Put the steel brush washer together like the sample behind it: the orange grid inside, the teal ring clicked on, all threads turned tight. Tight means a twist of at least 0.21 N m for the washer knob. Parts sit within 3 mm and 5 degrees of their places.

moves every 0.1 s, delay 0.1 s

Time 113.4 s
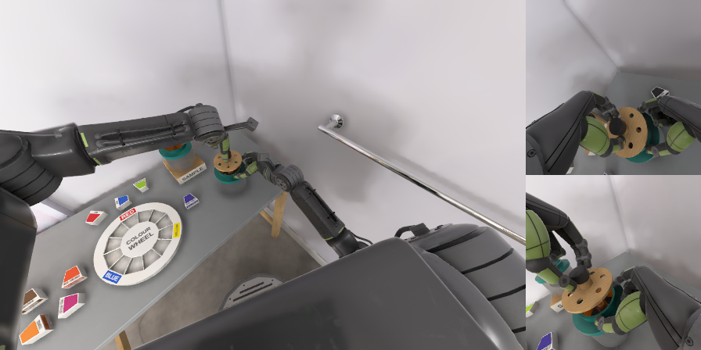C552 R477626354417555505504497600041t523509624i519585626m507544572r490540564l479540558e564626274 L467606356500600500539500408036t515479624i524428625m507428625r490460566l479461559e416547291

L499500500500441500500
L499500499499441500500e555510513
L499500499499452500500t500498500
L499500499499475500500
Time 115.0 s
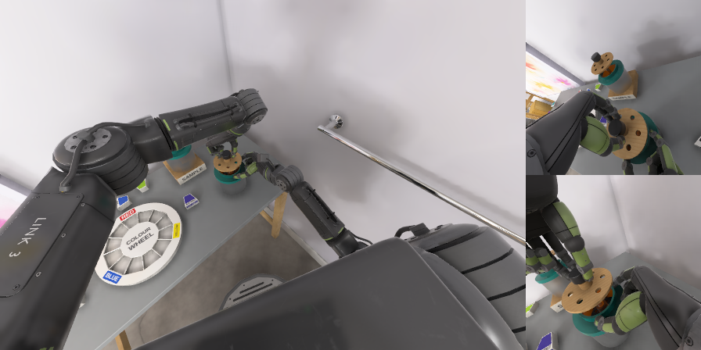C552 R477626354416555505504497600041t523509624i519585626m507544572r490540564l479540558e564626274 L467606356500600500597500477027t515479625i524437626m507436626r490460566l478461559e437551297

L500500500500504500500t503467489i498514494m499513493r500500497l501500497
L499500500500507500500t505459483i497520491m499519490
L498500501500513500500i496521491r500500497l501499497
L498499501500520499500t505459482i496523491m499520491r500500497l501499497
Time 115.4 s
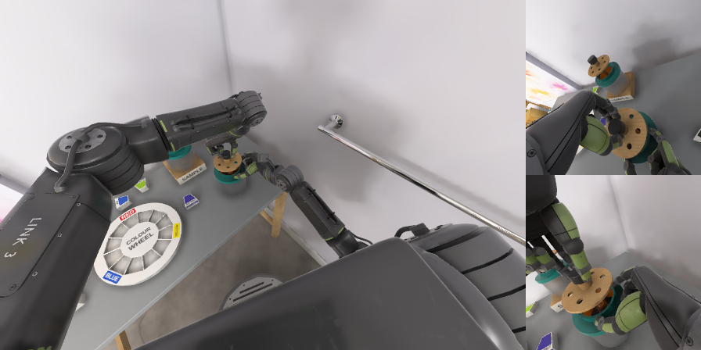C552 R477626354416555505504497600041t523509624i519585626m507544572r490540564l479540558e564626274 L467607355500600500595500468022t515474624i525438625m507437625r490460563l479461557e436551297

L499499501500532499500t506456479i496524490m498522489
L499499502500542500500t506456478r500500497l500500498e461500491
L499500502500547500500t508453475i492523489m497524487l500500498
L498499501500548500500t508450471m500526485r500499497l500500498
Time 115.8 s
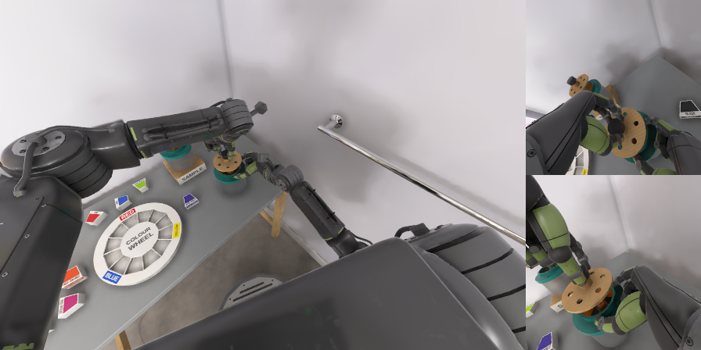C552 R477626354416555505504497600041t523509624i519585626m507544572r490540564l479540558e564626274 L468606356500600500567500426017t514473624i530444624m505438625r490460560l479460554e423550294

L498499501500549500500i490520490m500526485l500499498e460498483
L497500501500548499500t508451472i491523488r500499498
L497500501499547499500i493525488r499499498
L497500501499546500500t505452473i495527487l500499499e477502486
